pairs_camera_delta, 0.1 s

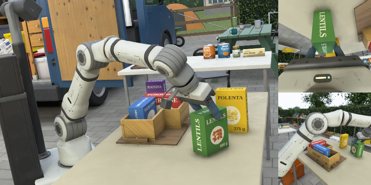R 207 62 1020, 56 65 51, -59 -12 80, 57. Base. Camera 442, -12 -96 -23

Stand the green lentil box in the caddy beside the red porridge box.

position x=-7 y=-36 z=+0 rotation rx=-0.1 ry=+1.6 rz=+0.0 grip=-5 | base forward=+0 left=+0 turn_left=+0.0
